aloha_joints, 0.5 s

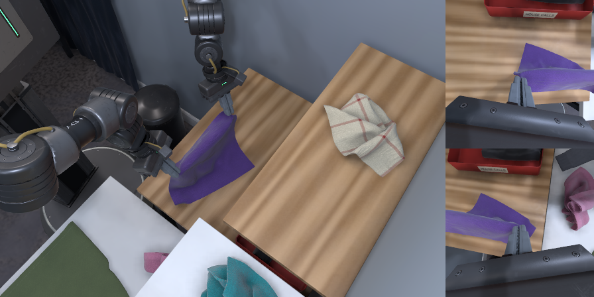R joints 92 -4 -115 95 -65 -28 0, 542 23 952, 46 7 -88, 15 -99 0, 2. L joints 97 39 -123 102 -44 -12 -56, 586 263 952, 33 -16 -93, -42 -91 0, 2. Torso joints 824. Base. Camera 857 -269 1842, -23 41 -88, 90 44 -3
[1.695, 0.686, -2.139, 1.775, -0.761, -0.216, -0.976, 0.02, 1.614, -0.075, -2.008, 1.660, -1.132, -0.484, 0.001, 0.02, 0.824, 0.000, 0.000, 0.000]

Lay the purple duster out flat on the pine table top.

[1.620, 0.696, -2.177, 1.873, -0.809, -0.298, -0.859, 0.03, 1.525, -0.131, -2.040, 1.670, -1.137, -0.462, 0.074, 0.03, 0.826, 0.000, 0.000, 0.000]
